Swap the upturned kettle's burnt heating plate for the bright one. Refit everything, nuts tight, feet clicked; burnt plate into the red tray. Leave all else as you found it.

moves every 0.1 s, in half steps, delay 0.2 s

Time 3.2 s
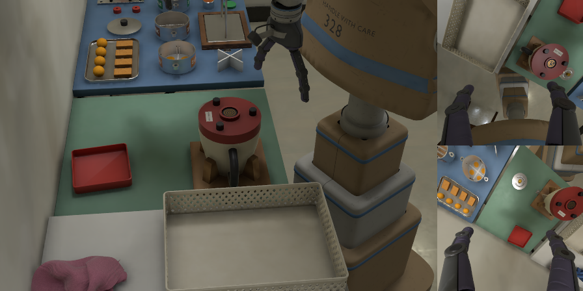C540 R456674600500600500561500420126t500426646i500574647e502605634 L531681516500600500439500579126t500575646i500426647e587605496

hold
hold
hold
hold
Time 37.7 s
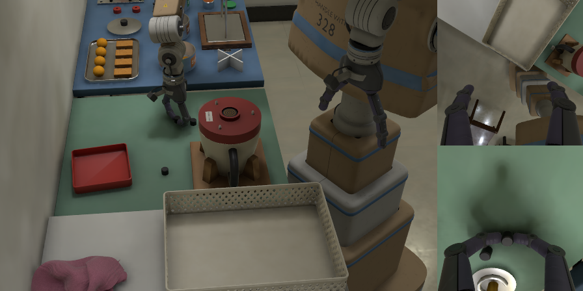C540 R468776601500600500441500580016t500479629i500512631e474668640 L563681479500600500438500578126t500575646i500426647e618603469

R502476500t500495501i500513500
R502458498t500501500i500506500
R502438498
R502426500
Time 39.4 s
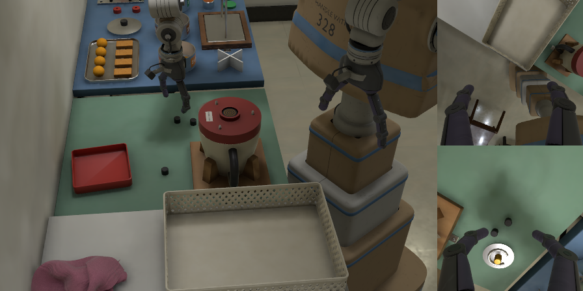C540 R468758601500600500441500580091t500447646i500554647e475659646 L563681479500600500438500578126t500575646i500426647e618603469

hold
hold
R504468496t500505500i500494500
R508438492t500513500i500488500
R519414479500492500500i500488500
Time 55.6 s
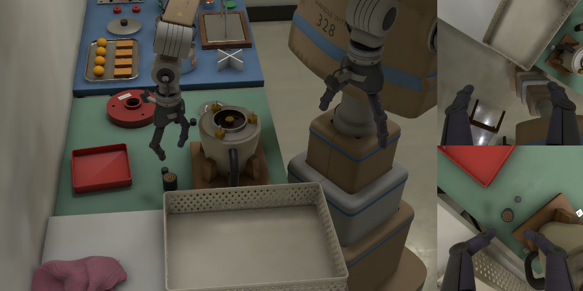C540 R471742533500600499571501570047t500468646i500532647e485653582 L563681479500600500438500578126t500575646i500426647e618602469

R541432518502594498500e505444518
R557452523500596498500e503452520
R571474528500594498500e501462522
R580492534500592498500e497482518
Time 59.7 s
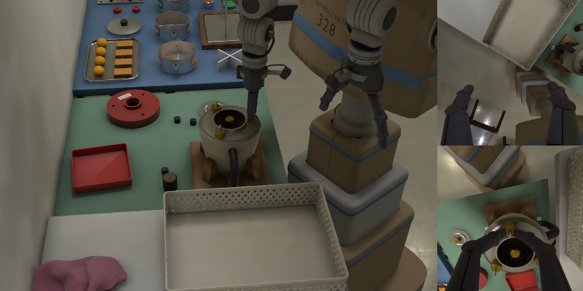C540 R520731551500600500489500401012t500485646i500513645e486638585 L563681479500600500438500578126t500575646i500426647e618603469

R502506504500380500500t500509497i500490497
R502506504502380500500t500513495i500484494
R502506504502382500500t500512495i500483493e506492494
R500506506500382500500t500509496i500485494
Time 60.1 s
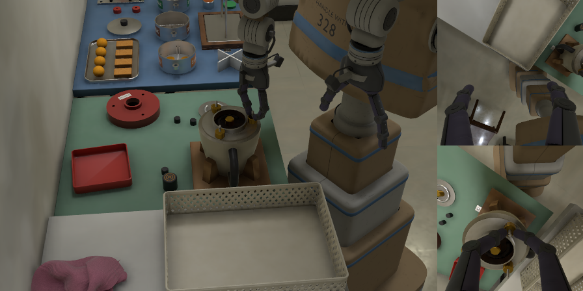C540 R520731551500600500566500425008t500488645i500513645e487636585 L563681478500600500437500578126t500575646i500426647e618603469

R500506506500380500500t500508497i500487495
R500506506500382500500e510490495
R500506504500380500500
R500506504500380502500t500507497i500488495
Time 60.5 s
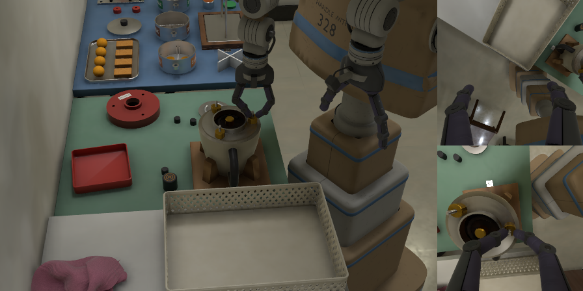C540 R521731551501600500600499502008t500488645i500513645e488633585 L564681478500600500438500578126t500575646i500426647e618603469

R500506504500380502500
R498506504500382500500i500488496
R498506504500380500500t500509496i500485494e506492496
R498506504500382500500t500510496i500484494
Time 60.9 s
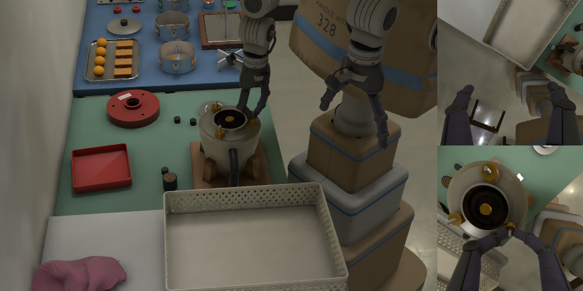C540 R521731551500600500562500579008t500488645i500513645e490630585 L564681479500600500438500578126t500575646i500426647e618603469

R500506502500380502500
R500506502498382500500
R500506502498382500500e508492496
R500506502500380500500
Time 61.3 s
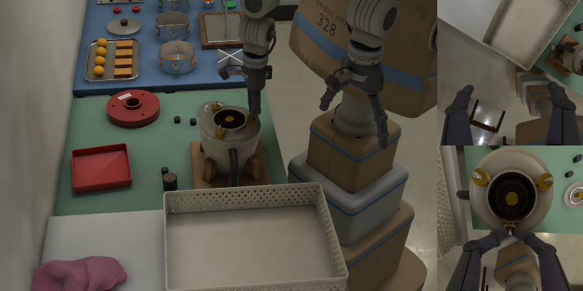C540 R521731552500600501490499599008t500489645i500513645e492628584 L563681479500600500438500578126t500575646i500426647e618603469

R500506502500382500500
R500506502500382500500
R500506502498380500500e510492495
R502506502500384498500
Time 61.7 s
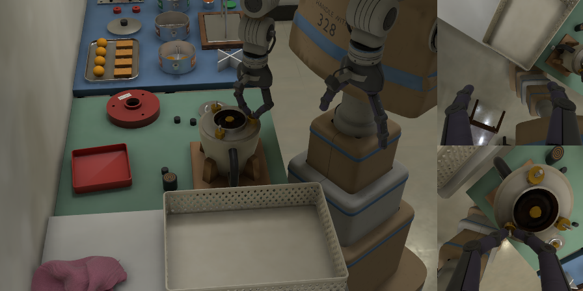C540 R520730552500600501411500546008t500488645i500513645e493625584 L563681479500600500438500578126t500575646i500426647e618603469

R502506502500380498500
R502506502500380500500
R502506502500390500500e512494493
R502506502500430500500
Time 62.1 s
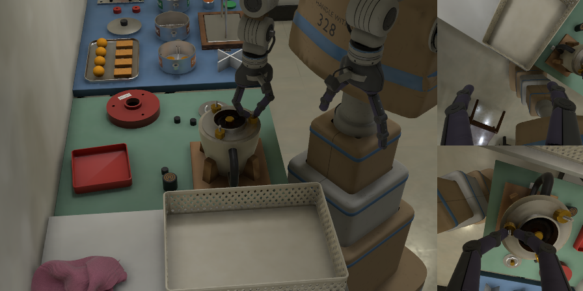C540 R520730552500600500408500461008t500488645i500513645e495623583 L563681478500600500438500578126t500575646i500426647e618603469

hold
hold
R502506502500498498500
hold
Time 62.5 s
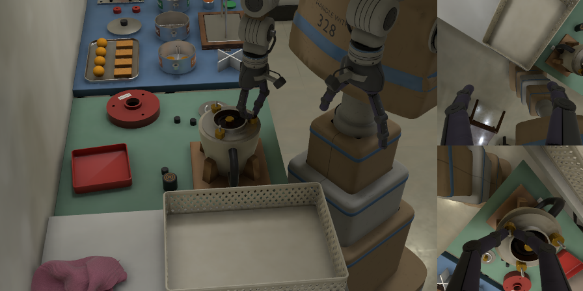C540 R520730551499600500431500427008t500488645i500513645e497621583 L563681479500600500438500578126t500575646i500426647e618603470

hold
R504496504
R504486504500508500500
R502486502500548500500
R502490502500592500500t500505498i500488495
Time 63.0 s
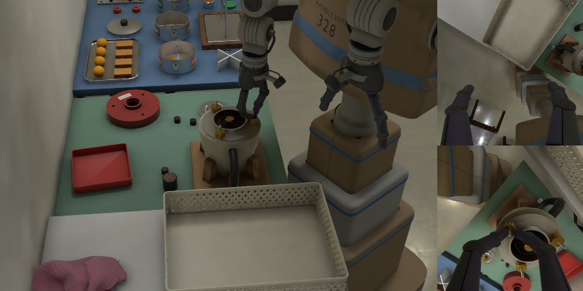C540 R520730551500600500432500427008t500489645i500513645e497621583 L563681478500600500438500578126t500575646i500426647e618603470

R502494502500614500500t500493502i500506503
R502494502500614500500t500492502i500508503e494506502
R502496502500572500500t500492502i500508503
R500498502500526502500t500498501i500503501
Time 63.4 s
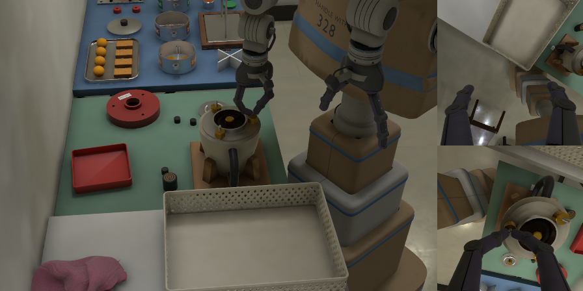C540 R520729552500600500403500477003t500490645i500509645e495622584 L563681479500600500438500578126t500575646i500426647e618603470

Rt500501500
Ri500498499
R502498502500514500500
R502498502500556500500t500501500
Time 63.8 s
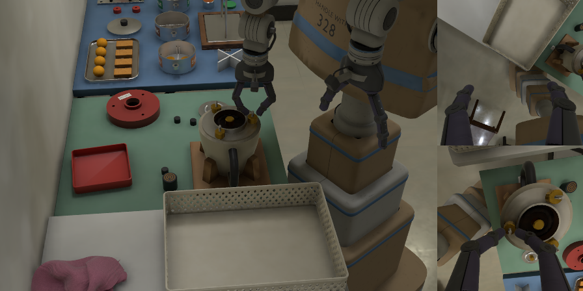C540 R520729552500600500400500509015t500484647i500516647e495622584 L563681479500600500438500578126t500575646i500426647e618603469

R502500502498596500500
R502500502498614500500
R500498504500616500500e492510502
R500498502500618500500
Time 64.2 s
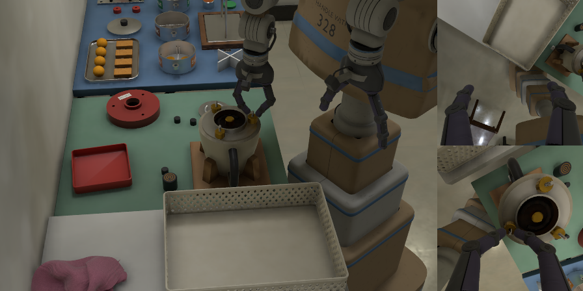C540 R520729551500600500411500547012t500485646i500514646e494624585 L563681478500600500438500578126t500575646i500426647e618603469

R502498502500620500500
R502498502500616500500e494512500
R500498502500618500500
R502498502500616500500
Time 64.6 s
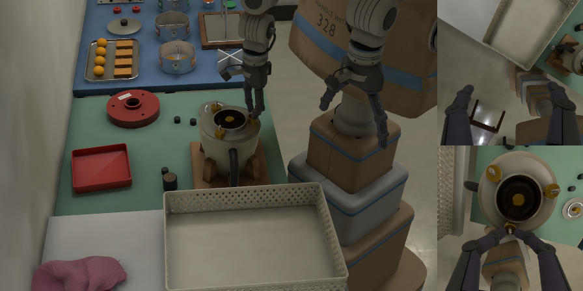C540 R520729552500600500469500595012t500485646i500514646e492626585 L563681479500600500438500578126t500575646i500426647e618603469

R502498502500618500500e494510500
R502498502500618500500
R502498502500620500500
R500498502500618500500
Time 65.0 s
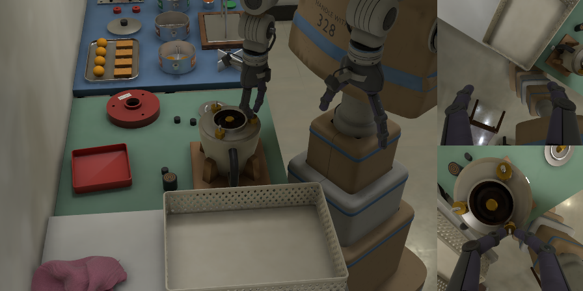C540 R520729551500600500563500578012t500485646i500514646e491628585 L563681479500600500437500578126t500575646i500426647e618603469

R500498502500618500500e494510502
R500498502500618500500
R502498502500620500500
R502498502500618500500e494510502
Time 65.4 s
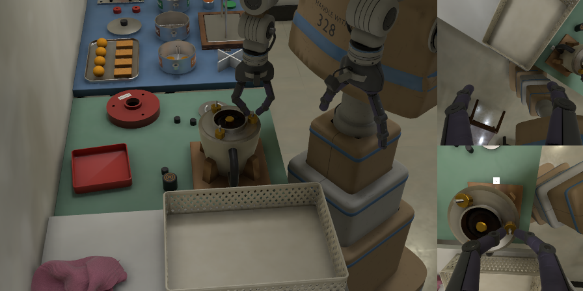C540 R520729551500600500600500500012t500485646i500514646e489631585 L563681479500600500438500578126t500575646i500426647e618603469

R500498504500616500500
R502498502500616500500
R502498502500618500500e494512500
R502498502500618500500
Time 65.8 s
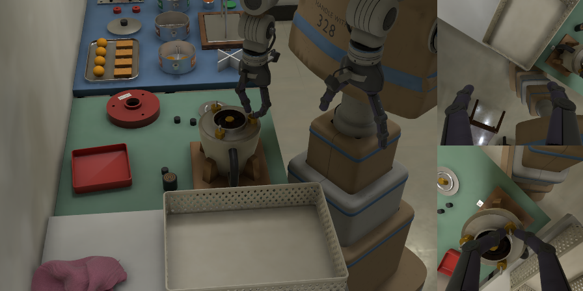C540 R520729552500600500562500421012t500485646i500514646e488633586 L563681479500600500438500578126t500575646i500426647e618603470

R502500502500602500500
R502510502500558500500
R500516502500502500500e500508496
R500510502498442500500e502500498
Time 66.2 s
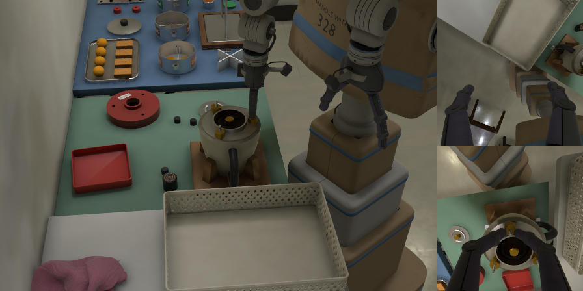C540 R521729551500600500481500402012t500485646i500514646e487636585 L563681479500600500438500578126t500575646i500426647e618603469

R502508506500400500500e502496498
R502508504500384500500i500501502e504496496
R500508504500380500500e506494496
R500508504500378500500
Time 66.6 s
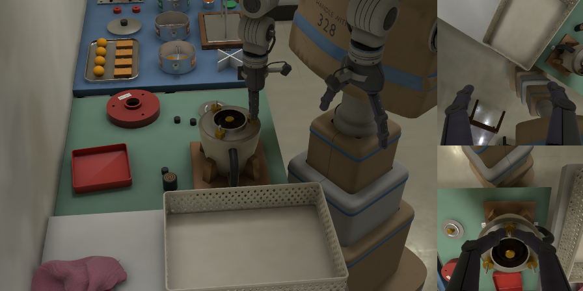C540 R520730551500600500514500401012t500485646i500514645e487636585 L564681479500600500438500578126t500575646i500426647e618603469

R500508504500378502500i500502503
R500508504500378502500
R500508504502378502500
R500508504502380502500i500503503e508492492
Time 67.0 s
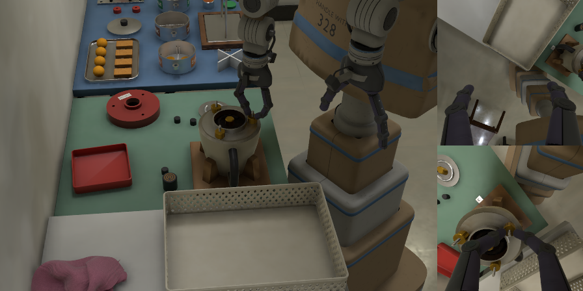C540 R521730551500600499585499448012t500485646i500513645e488633585 L564681479500600500438500578126t500575646i500426647e618603469

R498508504500378500500t500501500e510490495
R498508504500380500500t500502499
R498508504500380502500i500504503
R500508504500378502500
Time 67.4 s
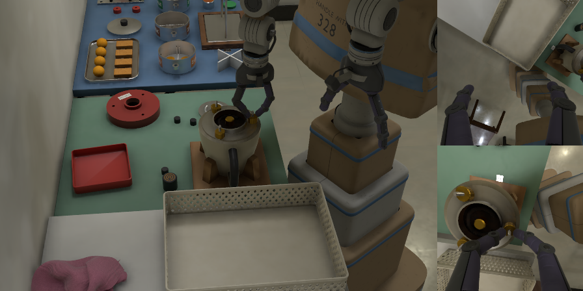C540 R521730551500600500594500534011t500485646i500513646e490630585 L564681478500600500438500578126t500575646i500426647e618603469

R500508504500378502500e506494494
R500508502498376500500e508492494
R498508502498380500500i500504503e510492495
R500508502498380500500t500499501i500504503
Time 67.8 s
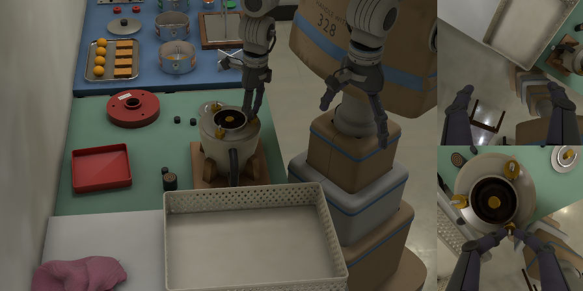C540 R521730552500600500533500595010t500486645i500513646e491628584 L563681478500600500438500578126t500575646i500426647e618603469

R500508502498378500500
R500508502498378500500i500505503
R500510502498378500500
R502510500498378500500t500498501e512494491
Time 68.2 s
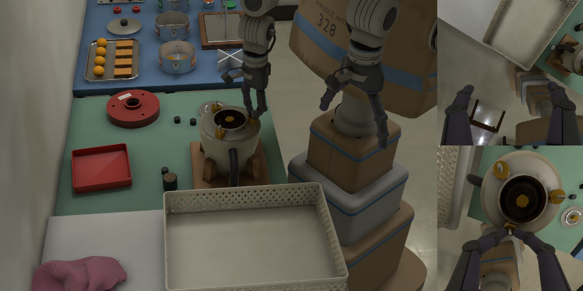C540 R521730552500600500448500585010t500487646i500513646e493625584 L563681479500600500438500578126t500575646i500426647e618603469

R502510500500380500500
R502508502500380500500
R502508502498378500500t500497501
R502510502500378498500i500506503
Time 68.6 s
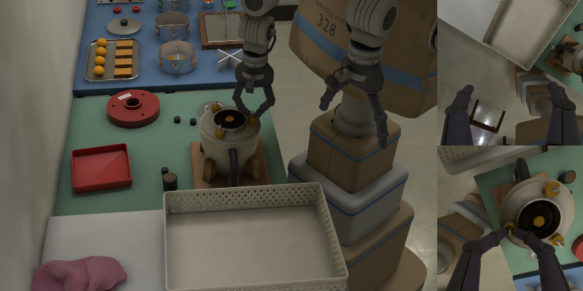C540 R520730552500600500401500512010t500487646i500513646e496623584 L563681479500600500438500578126t500575646i500426647e618603469

R502506502500394498500e510494495
R504496502500436498500t500497501
R504490502
R502490504t500499500i500503501
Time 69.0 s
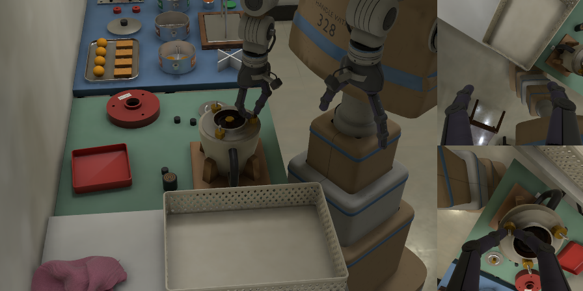C540 R520730551500600500426500433010t500486646i500513646e498620583 L563681479500600500438500578126t500575646i500426647e618603469

Rt500501499i500497498
Ri500496498
Rt500501500i500496498
R502498500500514500500
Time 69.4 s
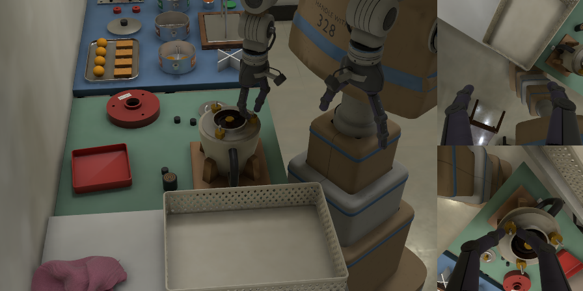C540 R520729552500600500432500427017t500484646i500518649e498619584 L563681478500600500437500578126t500575646i500426647e618603470

R502498500500558500500
R500498502500598500500
R500498504500614500500
R502498504500618500500
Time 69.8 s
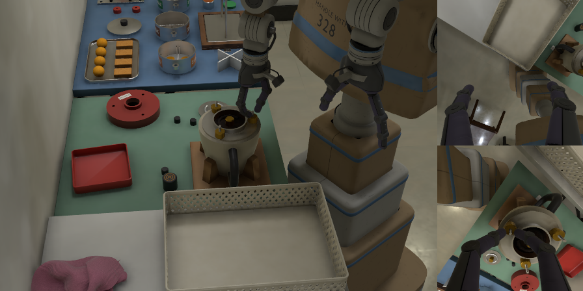C540 R521729551500600500419500442013t500485646i500515647e498619584 L563681478500600500438500578126t500575646i500426647e618603470

R502498502500620502500e492508500
R502498502500620500500
R502498502500616500500
R500498502500616500500e494510500
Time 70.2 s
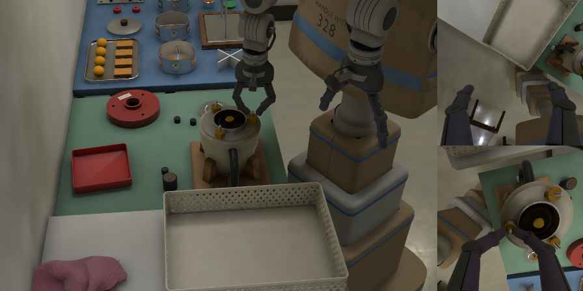C540 R520729552500600500403500525013t500485646i500514647e495622585 L563681479500600500438500578126t500575646i500426647e618603470

R500498502500620500500
R502498502500620500500
R502498502500618500500
R500498502500616500500e496508500
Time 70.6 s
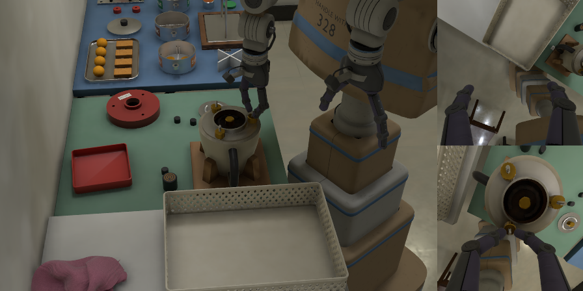C540 R520729552500600500458500591013t500485646i500514647e493624585 L563681479500600500438500578126t500575646i500426647e618603469

R500498502500618500500
R502498502500618500500
R502498502500618500500
R502498502500618500500e496510500
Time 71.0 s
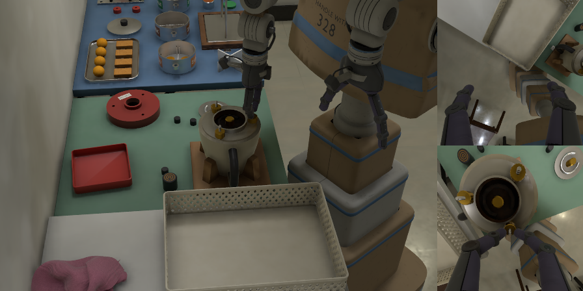C540 R520729552500600500545500589013t500485646i500514647e491626585 L563681479500600500438500578126t500575646i500426647e618603469

R502498502500620500500
R502498502500616500500
R500498502500616500500
R500498502500618500500e492510502
